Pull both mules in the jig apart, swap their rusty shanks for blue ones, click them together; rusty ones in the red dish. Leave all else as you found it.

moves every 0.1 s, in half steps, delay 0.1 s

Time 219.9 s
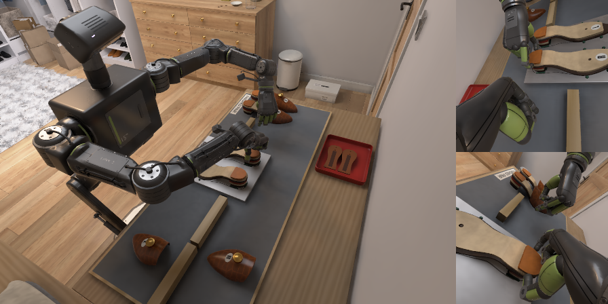C544 R512680426505600504545495589032t516515608i515581613m507545563r490543556l478542551e443632354 L521674467488599506486492599000t521456581i517452625m506457574r490460567l478461560e472626539

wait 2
R498486498 L496492494500502500500
R498468498e502480502 L495482484498506498500
R495460482e497470488 L492478466498516496500
R488464457t499498502i500499498m500499504r500498502l500499501e491478470 L485486445496526496500
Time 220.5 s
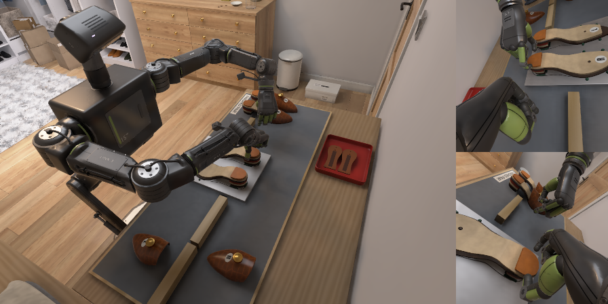C544 R512675425505600504545495589032t516515608i515581613m507545563r490543556l478542551e443629352 L521671464490599506492493599000t521456581i517452625m506457574r490460567l478461560e474626537

R485476431m500498507r500498506l500499503 L482494429496532496500
R482486411498500502500i500500498m500499508r500500505l500499503 L482494423494534494500
R479498401m500500506r500500503l501498506 L482498425494534494500
R479496401m500500505r500500502l501499503 L482496427494532494500
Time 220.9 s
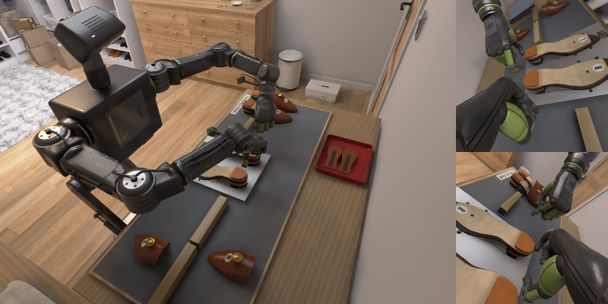C544 R508672407504600503546496589033t515513610i515580611m507543571r490541561l478540555e436628340 L518670448494600504516497599000t521456581i517452625m506457574r490460567l478461560e482627528

R477496401498498502500r500500502l500500503e459502444 L482496429494532494500
R477496399r500500502l500500502e461498450 L482496427494534494500e535500444
R479496399r500500502e462500454 L485498433494532494500
R479498399498500502500r500500502 L485498445496526494500
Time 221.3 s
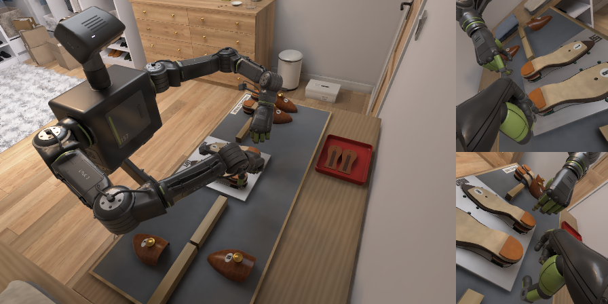C544 R504672385503600502545497589033t515513610i515580611m507543574r490541564l478539558e427629328 L515670433499600500540500592000t521456581i517452625m506457574r490460567l478461560e489628516

R479498399r500500502l501500501 L488498465498516496500
R479496401498498502500 L495494484498506498500
R479498399r500499501
R479496399498500502500e471498475 L498498500
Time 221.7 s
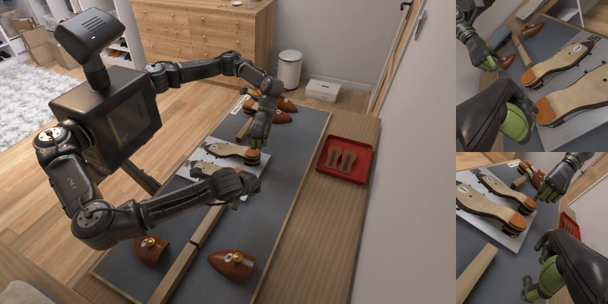C544 R499672363502600501544498590033t515513610i515580611m507543574r490541566l479539559e419631321 L514670428501600499546501589000t521456581i517452625m506457574r490460567l478461560e491629513

R479496399498500502500e475492479
R479496399e479496483
R479498401498500502500e481498487
R479498403e488498491
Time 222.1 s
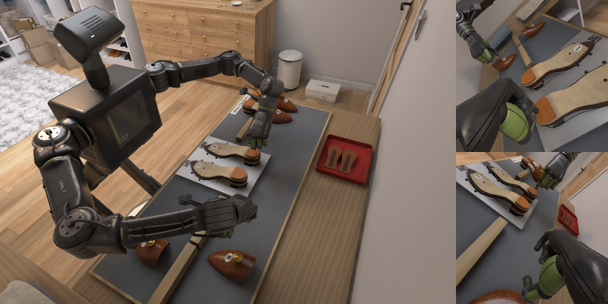C544 R495672342500600500544500590033t515513610i515580611m507543574r490540566l479539559e413630316 L514670428501600499546501589000t521456581i517452625m506457574r490460567l478461560e491628513

R482498415e496496494
R485496435498498500500
R490496462
R495498486
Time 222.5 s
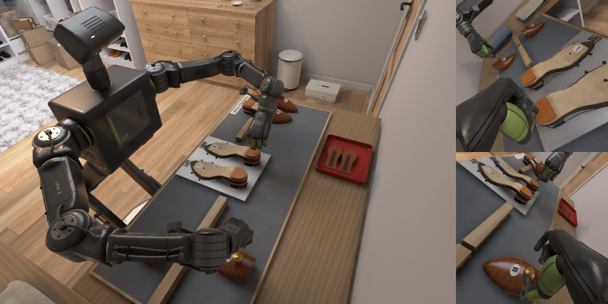C544 R492671327500600500544500590033t515513610i515580611m507543574r490540566l479539559e411629315 L514670428501600499546501589000t521456581i517452625m506457574r490460567l478461560e491629513

hold
hold
hold
hold
hold
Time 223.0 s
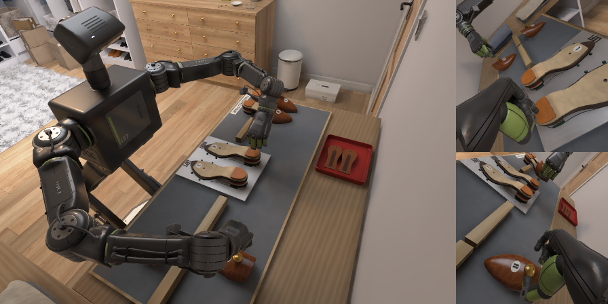C544 R492671327500600499544501590033t515513610i515580611m507543574r490540566l479539559e412629315 L514670428501600499546501589000t521456581i517452625m506457574r490460567l478461560e491629513

R500498502
hold
R498498502
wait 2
L498508500
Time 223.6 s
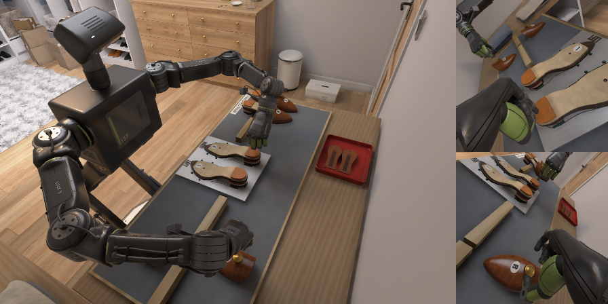C544 R492671327500600499544501590033t515513610i515580611m507543574r490540566l479539559e412629315 L514670428501600499546501589000t521456581i517452625m506457574r490460567l478461560e491629513

L496518498
L496520500
L498518500
L498516500
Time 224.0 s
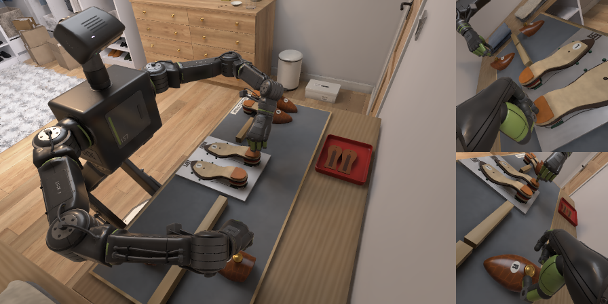C544 R492671327500600499544501590033t515513610i515580611m507543574r490540566l479539559e412629315 L513673428501600499546501589000t521456581i517453624m506457574r490460567l478461560e491630513

L498522502
L500528504i499498501
L500532506i499496502
L502536508
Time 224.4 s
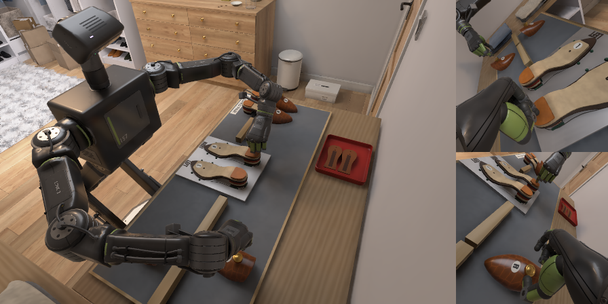C544 R492671327500600499544500590033t515513610i515580611m507543574r490540566l479539559e412629315 L513674427501600498546502589000t521456580i518457623m506457574r490460567l478461560e491631512

L502538510
Li498490503
Li498489504
Li498488505
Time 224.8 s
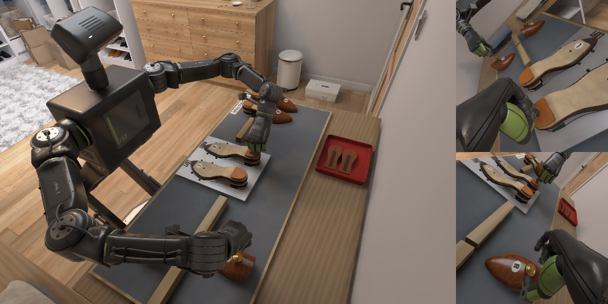C544 R491671327500600500544500590033t515513610i515580611m507543574r490540566l479539559e412629315 L513674426501600497546502589000t521456581i518459621m506457574r490460567l478461560e491631512

Li498488505
L503534512i498487504
L502520510
L502506510
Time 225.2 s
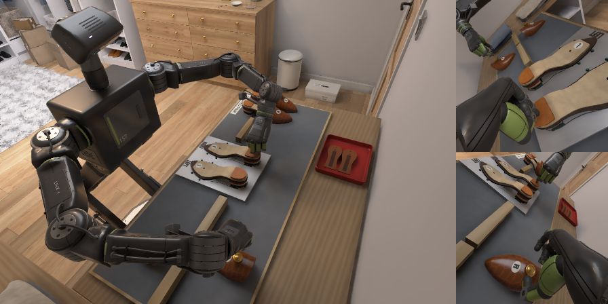C544 R492671327500600499543501590033t515513610i515580611m507543574r490540566l479539559e412629316 L513674427501600498546501589000t521456580i518457623m506457574r490460567l478461560e491631512

L500492506i498489503
L498482502i498489503e500484502
L496476500i498490502e502486498
L496476500i499500500e500492500
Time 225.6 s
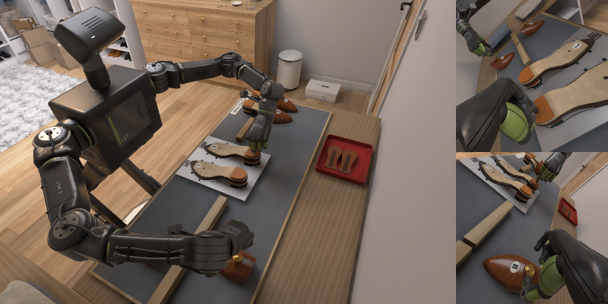C544 R492672327500600499544501590033t515513610i515580611m507543574r490540566l479539559e412629315 L514673428500600499546501589000t521456581i517450625m506457574r490460567l478461560e491629512

Li501504499
hold
hold
hold
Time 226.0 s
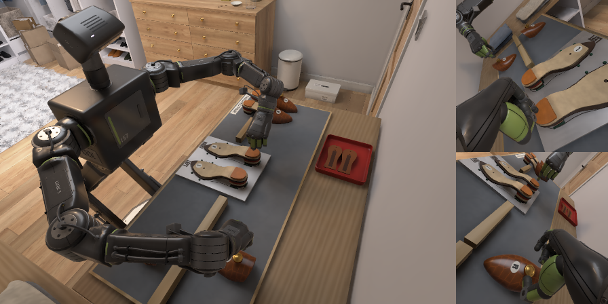C544 R492671327500600499544501590033t515513610i515580611m507543574r490540566l479539559e412629315 L513670428501600499546501589000t521456581i517451625m506457574r490460567l478461560e491628513

Rt500500499
Rt501498503i500503505m499500505r500500501
Rt503492510i501511512m499504521r500498512l500499504
Rt501483514i503520513m498525542r498512541l500500526
Rt500479509i504518508m498549543r496539553l497523546
